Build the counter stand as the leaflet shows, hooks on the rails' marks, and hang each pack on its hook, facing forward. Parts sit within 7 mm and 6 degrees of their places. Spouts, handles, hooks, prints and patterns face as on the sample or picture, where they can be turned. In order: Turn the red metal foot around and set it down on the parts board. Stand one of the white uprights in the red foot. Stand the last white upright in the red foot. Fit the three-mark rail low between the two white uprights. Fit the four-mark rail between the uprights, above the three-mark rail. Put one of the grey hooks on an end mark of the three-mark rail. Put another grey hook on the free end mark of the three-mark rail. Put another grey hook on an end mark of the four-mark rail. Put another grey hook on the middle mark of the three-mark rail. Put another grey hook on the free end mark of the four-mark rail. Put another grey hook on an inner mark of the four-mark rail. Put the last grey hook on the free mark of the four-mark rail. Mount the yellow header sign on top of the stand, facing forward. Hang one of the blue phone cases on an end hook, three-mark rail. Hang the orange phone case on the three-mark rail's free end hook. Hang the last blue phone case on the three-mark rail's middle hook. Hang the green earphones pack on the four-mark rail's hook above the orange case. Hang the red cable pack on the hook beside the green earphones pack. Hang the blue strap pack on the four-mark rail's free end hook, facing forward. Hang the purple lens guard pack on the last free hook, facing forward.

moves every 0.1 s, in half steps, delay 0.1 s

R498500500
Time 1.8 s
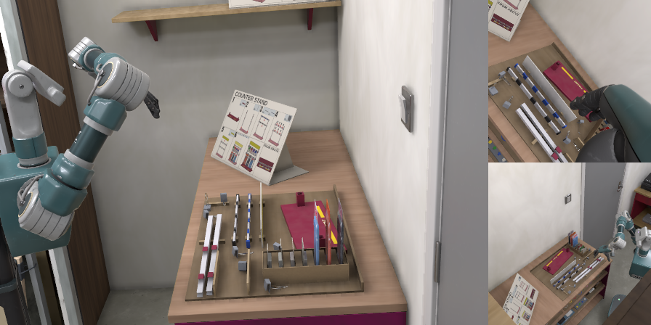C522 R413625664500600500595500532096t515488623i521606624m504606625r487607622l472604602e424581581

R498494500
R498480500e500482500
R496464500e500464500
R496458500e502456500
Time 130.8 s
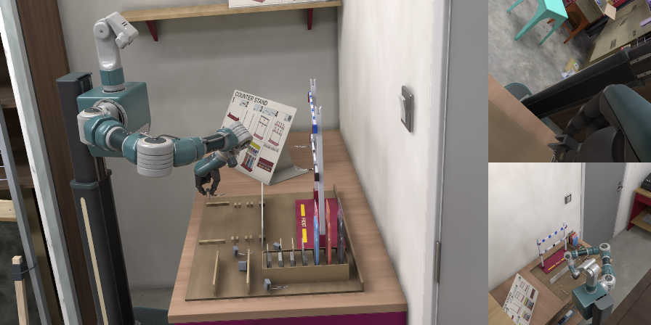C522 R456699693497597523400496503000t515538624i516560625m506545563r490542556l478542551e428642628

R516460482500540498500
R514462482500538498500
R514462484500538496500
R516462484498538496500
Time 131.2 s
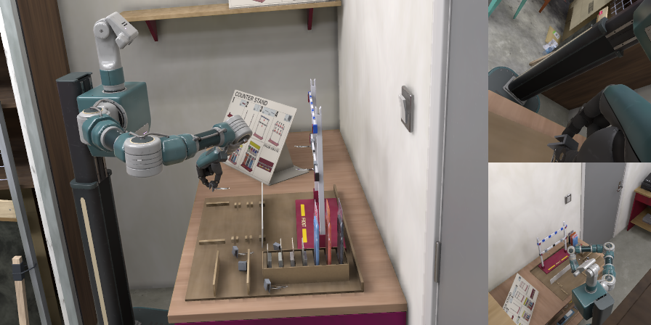C522 R460691689505597522405498531000t515538624i516560625m506545563r490543556l478542551e421639623

R518462484498538498500
R518462484500538498500
R518462484500540498500
R519462486498540498500
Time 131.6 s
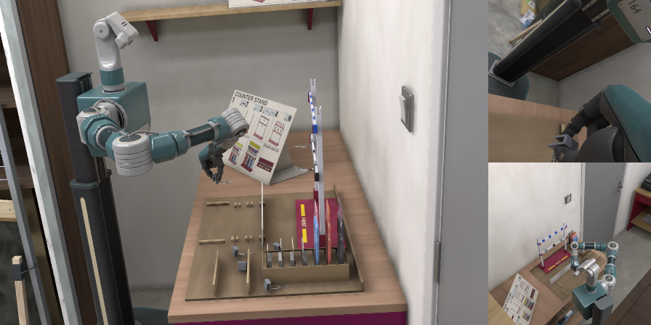C522 R464684685513597519417500556000t515538624i516560625m506545563r490543556l478542551e415637620

R519464486498538498500t502511496
R521464486498538498500
R522464484500538498500
R522464484500538498500e475478491
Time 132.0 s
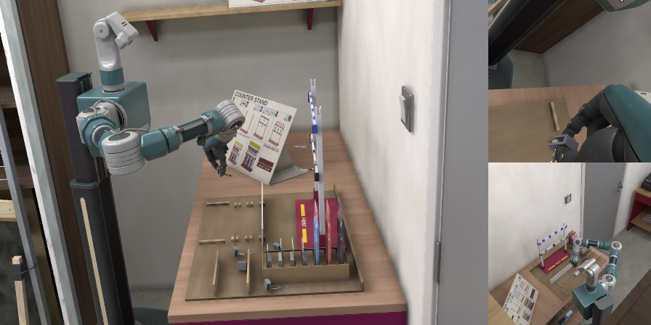C522 R469676681519597513436502577000t515538624i516560625m506545563r490543556l478542551e410634617

R522466484498538498500e477476492
R523466486498540498500e481484494
R523466486498540498500
R523464486498538498500
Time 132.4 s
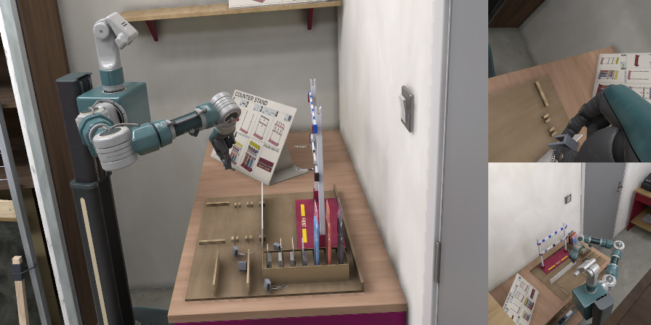C522 R474669677522597507460503592000t516538624i516560625m506545563r490543556l478542551e406630616

R523468488498536498500
R515480492498524498500
R504492500
hold
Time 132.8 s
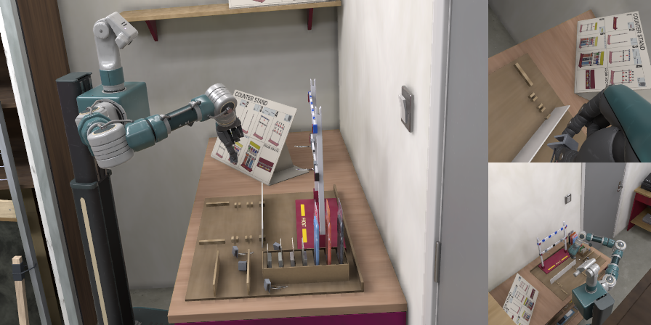C522 R479663674524597500484504599000t516538624i516560625m506545563r490543556l478542551e404628615

hold
R510486495498514500500
R521474490498530500500
R527466487498538498500
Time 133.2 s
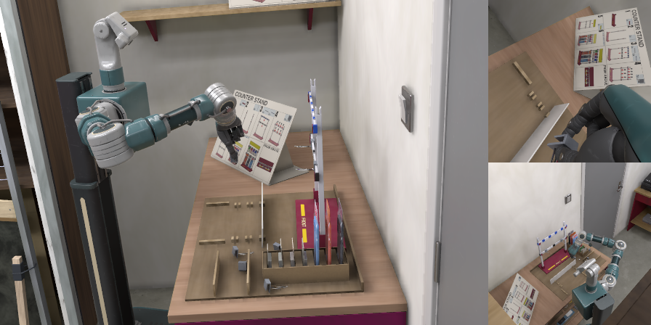C522 R479662673524597498487505599000t516538624i516560625m506545563r490543556l478542551e404627615

R529468485498540498500e496478502
R529466485498540500500e496478502
R529468485498540500500e500480504
R529470487498538500500e503478506
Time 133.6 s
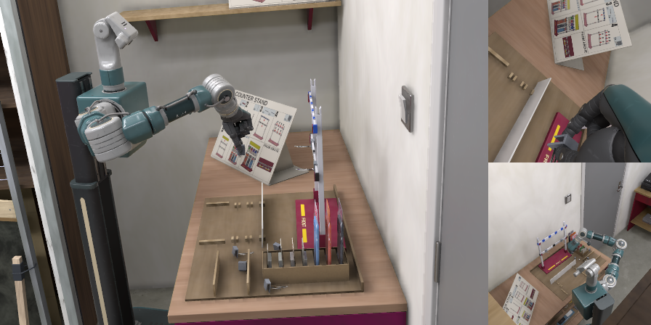C522 R486656669522597490516506599000t516538624i516560625m506545563r490543556l478542551e403623616

R531470485498538498500
R531468485498538500500t502510497i501488496
R531468485498540500500
R531470487498540500500
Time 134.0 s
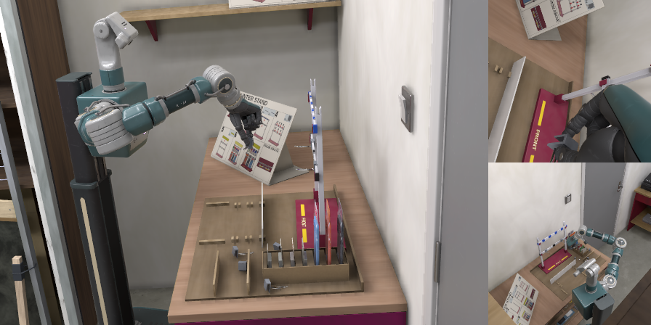C522 R492649665519597483542508590000t516538624i516560625m506545563r490543556l478542551e404618617

R533472486496538500500
R533470484496538500500
R535470484498538500500e518470518
R535472484498540500500
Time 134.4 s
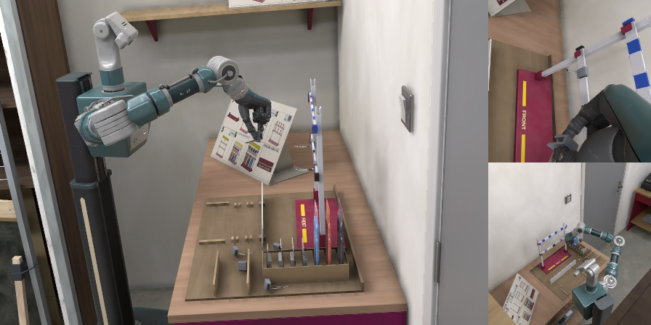C522 R499643661512597477566510575000t516537624i516559625m506545563r490543556l478542551e408613620

R535472486498538500500
R535472486498538500500
R537472484498538500500
R537474484498540502500
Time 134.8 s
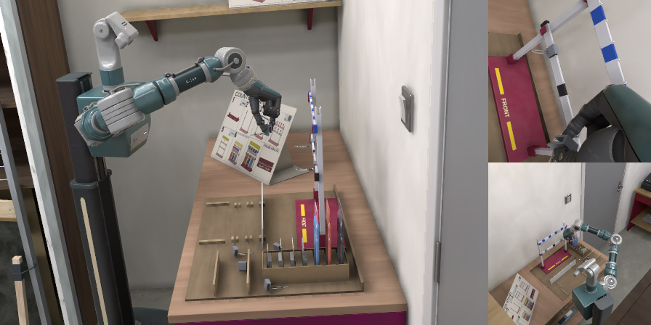C522 R506638657505596474584510554000t516537624i516559625m506545563r490543556l478542551e412607625

R537474484498540500500
R537474484498538500500e532472537
R537474484498538500500
R539474484498538502500
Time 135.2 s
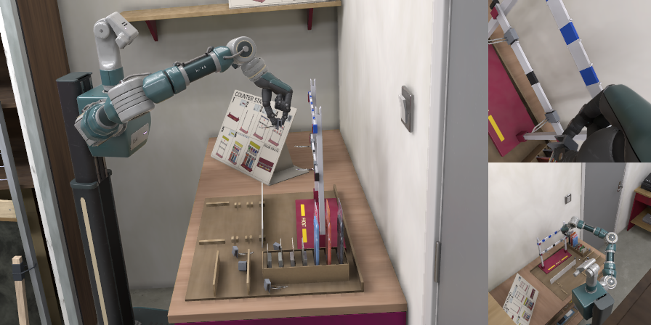C522 R514633653496596473595512528000t516537624i516559625m506545563r490543556l478542551e419602632

R540476484500538502500
R552478482500536502500
R561480484498532500500
R559486492498522500500
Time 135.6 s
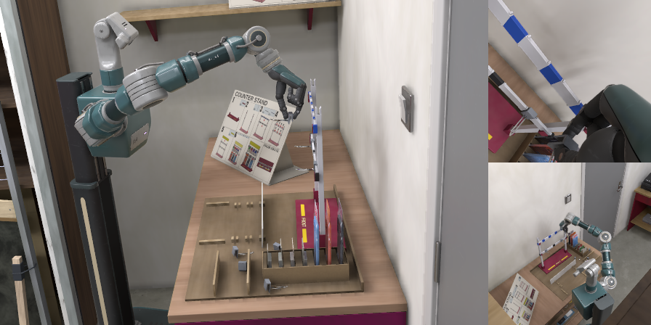C522 R523627649487596476599513501000t516537624i516559625m506545563r490543556l478542551e428598642

R548492497498510500500
R524498499
hold
hold
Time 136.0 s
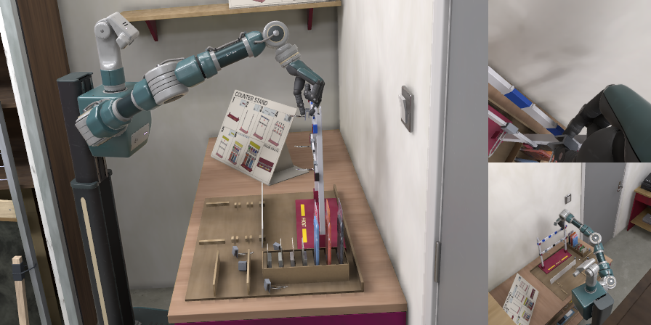C522 R533626647484596476599514491000t516537624i516559625m506545563r490543556l478542551e438600654

hold
hold
hold
R499500506
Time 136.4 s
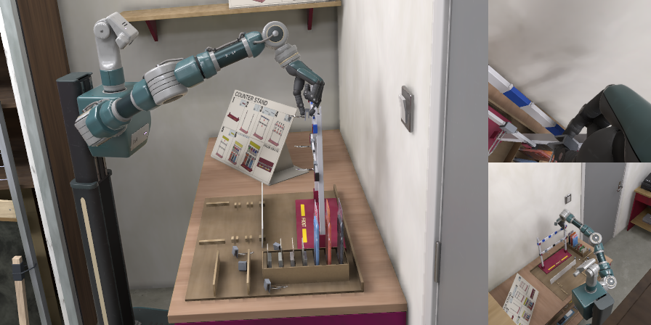C522 R533626647485596476599514491000t516537624i516559625m506545563r490543556l478542551e438600654

hold
Rt500511496
hold
hold
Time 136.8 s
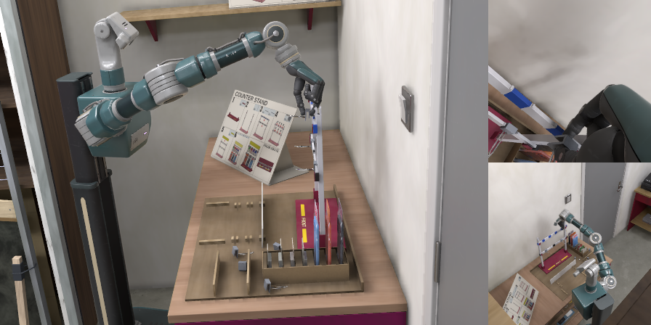C522 R533626647484596476599514491000t516537624i516559625m506545563r490543556l478542551e438600654

R504498504500498496500
R512498503501496492500
R516500500501494490500
R516502500499494490500
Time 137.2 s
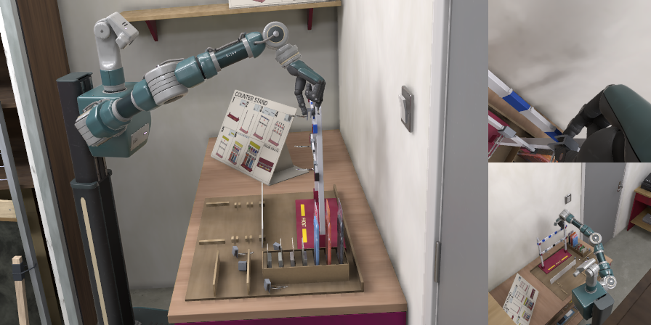C522 R535626647487596476599511492000t515537624i516559625m506545563r490543556l478542551e438600654

R510508501499496492500
R500516504e495504488
R496522502500500496500
R496522504
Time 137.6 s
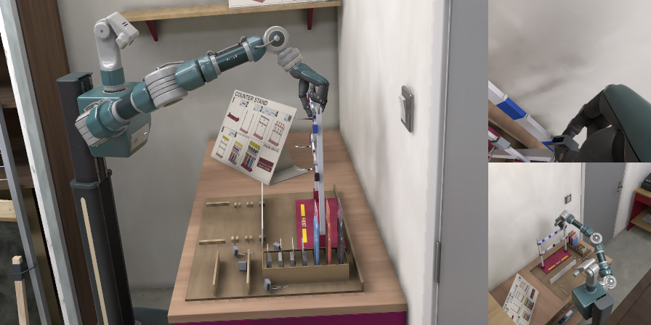C522 R538628647493597476600506495000t515537624i516559625m506545563r490543556l478542551e438601652

R496516502
hold
hold
hold
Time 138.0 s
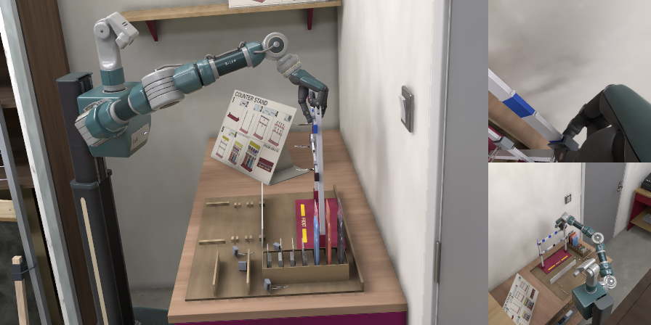C522 R537631647494597475600505495000t515537624i516559625m506545563r490543556l478542551e436602649

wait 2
R496498502
R496496502
hold
R498498502
hold
Rt501508498i502491497
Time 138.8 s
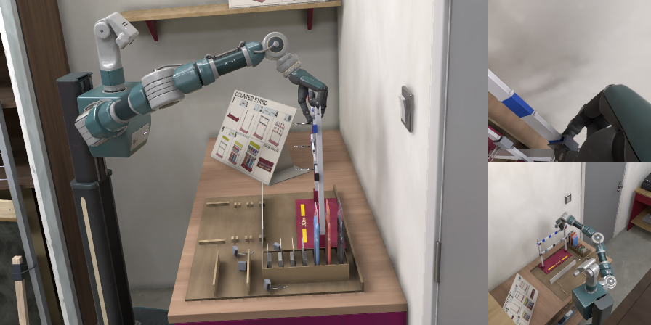C522 R537631647494597476600505495000t515537624i516559625m506545563r490543556l478542551e436602649

Rt500503499i500497499
Rt500499500i500501500
Rt500499500
Rt500498500i500502500
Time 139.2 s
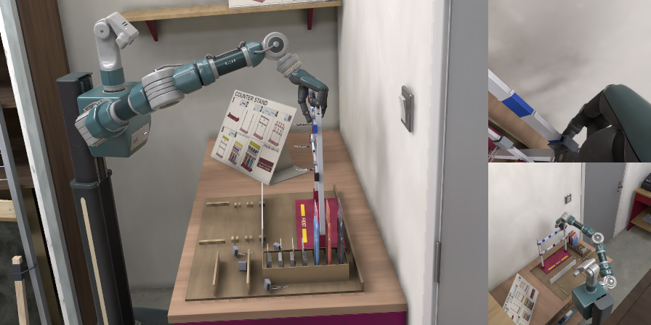C522 R537631647494597476600505495002t515536624i516561625m506545563r490543556l478542551e436602649

Rt500498500i500502500
Rt500496500i499504500
Rt500495500m500499503r500498502l500499502
Rt500495500i500501500r500499504l501498503
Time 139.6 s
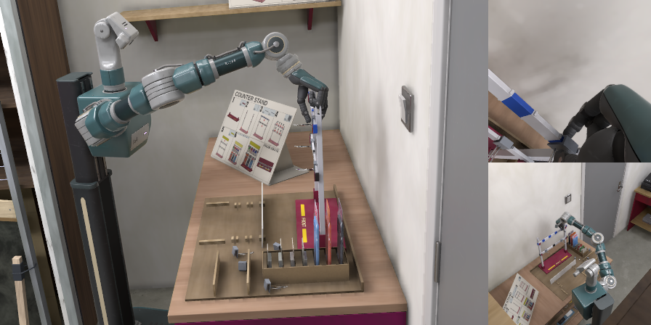C522 R537631647494597476600505495007t515533624i515564625m506545563r490543556l478542551e436602649

Ri500501500m500499507r500498507l501498506
R496496504m500500505l500500504
R496484504m500500503r500499503l500500502
R494470503m500500502r500500502l500500502
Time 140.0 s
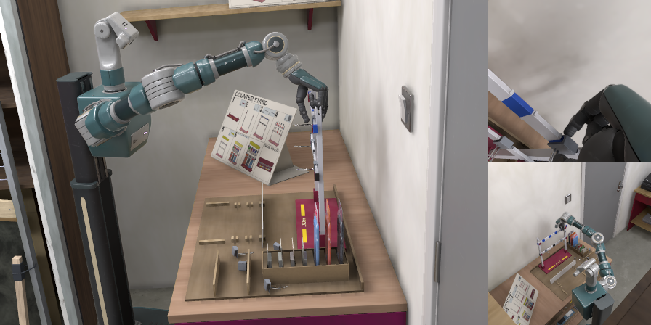C522 R537631647494597476600505495011t515529624i515566625m506544569r490541562l478540556e436602649

R482460504m500500502r500500502
R468458505m500500502r500500502
R462468504m500500502r500500502l500500501
R464484504m500500502
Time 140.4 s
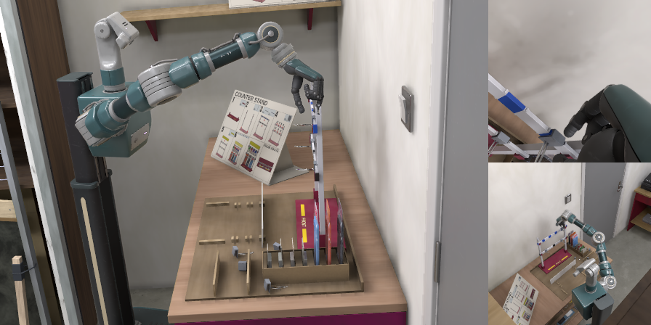C522 R533623647494597475600505495011t515529624i515566625m506544571r490541565l478540558e434599649

R478496504m500500502
Rm500500502l501499501
hold
hold
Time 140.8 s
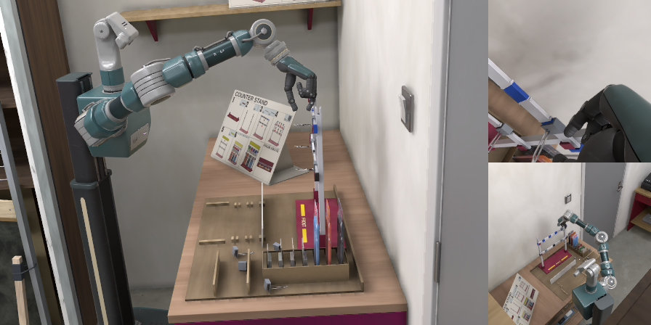C522 R530622647494597476600505495011t515529624i515566625m507543574r490541566l479539559e431597646

R496498502
Rt500495501i499505501
Rt500483502i499518502
Rt500472502i499528501
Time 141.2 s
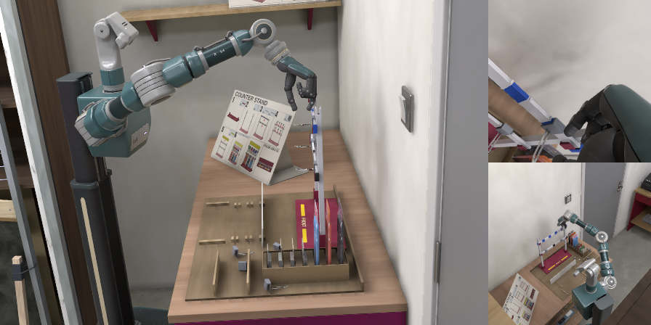C522 R530622647494597476600505495015t515526625i515569626m507543574r490541566l479539560e431597646

Rt500466498i500529498
Rt500475496i501522496
hold
hold
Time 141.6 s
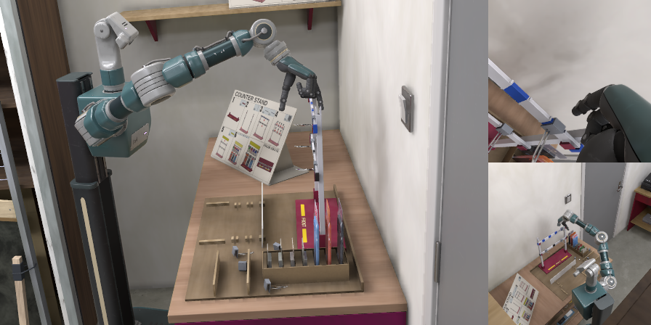C522 R530622647494597476600505495067t515491624i515602624m507543574r490541566l479539560e431597646

hold
hold
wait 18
R480502500502494496500t500511502i500489502e477498476
R459506496503488494500t500515501i500483499
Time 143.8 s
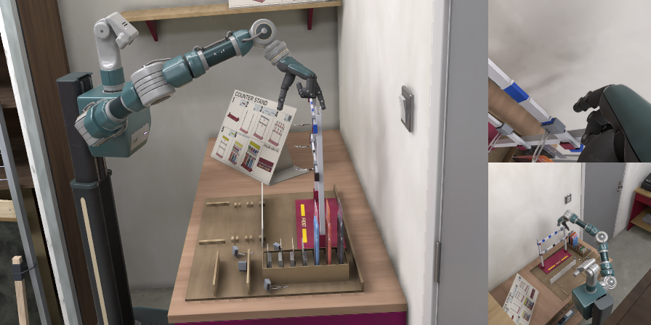C522 R530622647494597476600505495071t515488623i515605624m507543574r490541566l479539560e431597646

R430514489505480489500t500516496i500483495
R414524487507472487500t500513491i500487488
R410542483509468487500t501513484i501489485
R416562483509466487500t501510487i501490489e401564418
